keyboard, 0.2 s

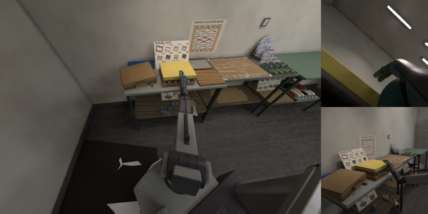R 189 598 907, -12 -10 99, 1 -100 -10, 84, tips 15 -2 122, 23 97 121, 6 97 123, -8 31 78, -18 33 70. Base. Camera 1514, 0 76 65, 100 0 0

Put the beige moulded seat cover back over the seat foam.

> d2 s15 x1
